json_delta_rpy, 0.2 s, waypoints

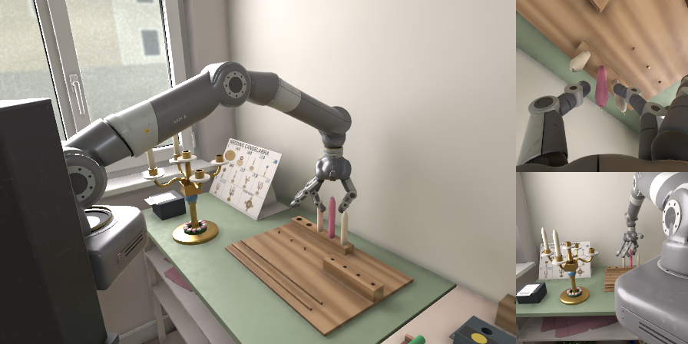R 577 -516 911, -1 0 -100, 8 100 0, 39, tips 0 -32 176, 30 124 157, 0 30 178, -30 122 159. Base. Camera -496 -482 1405, 93 18 -33, 18 -98 -5

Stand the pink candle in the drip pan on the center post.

{"arm": {"position": {"x": 0.1, "y": -0.7, "z": -16.7}, "rotation": {"roll": -0.2, "pitch": -0.2, "yaw": 0.1}, "thumb": {"thumb_x": 0.0, "thumb_y": 0.3, "thumb_z": -0.6}, "index": {"index_x": 0.0, "index_y": -0.1, "index_z": 0.5}, "middle": {"middle_x": 0.0, "middle_y": 0.6, "middle_z": 0.0}, "ring": {"ring_x": 0.0, "ring_y": 3.8, "ring_z": -3.8}}, "base": {"forward": 0.1, "left": 0.0, "turn_left": 0.0}}
